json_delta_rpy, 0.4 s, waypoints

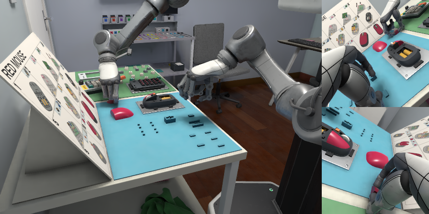R 670 -65 3, -6 5 -100, -15 99 6, 5, tips 17 35 122, 19 64 123, 7 47 76, -11 44 67. L 397 36 58, 17 -3 -99, -97 -18 -16, 21, tips 15 -25 123, 17 -76 123, 7 -47 80, -11 -44 71. Base. Camera 495 720 363, 1 -90 -44, -100 -1 0

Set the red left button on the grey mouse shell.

{"right": {"position": {"x": -1.6, "y": 0.7, "z": 5.3}, "grip": 0.00, "thumb": {"thumb_x": -0.1, "thumb_y": 3.8, "thumb_z": -0.6}, "index": {"index_x": 0.0, "index_y": -1.9, "index_z": -0.8}, "middle": {"middle_x": 0.0, "middle_y": 0.0, "middle_z": -1.3}, "ring": {"ring_x": 0.0, "ring_y": 0.4, "ring_z": -1.2}}, "left": {"position": {"x": 0.1, "y": 0.0, "z": -0.1}, "thumb": {"thumb_x": -0.2, "thumb_y": -1.0, "thumb_z": -0.2}, "index": {"index_x": 0.2, "index_y": -0.5, "index_z": 0.7}, "middle": {"middle_x": 0.0, "middle_y": 0.0, "middle_z": 0.1}, "ring": {"ring_x": 0.0, "ring_y": 0.1, "ring_z": -0.7}}}
